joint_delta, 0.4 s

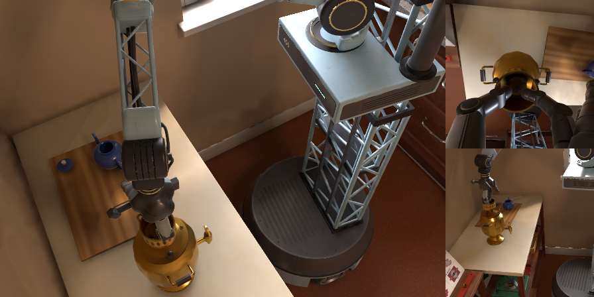R joints 17 64 64 105 106 -62 -21, 668 276 1111, 7 -4 -100, 16 -98 6, 17, tips 0 -27 175, 30 125 157, 0 13 172, -30 125 157. Torso joints 758. Camera 646 802 2077, -17 -56 -81, -94 34 -4

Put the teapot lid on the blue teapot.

R519472530505519478497483t500512497i500497503m500493499r500496503
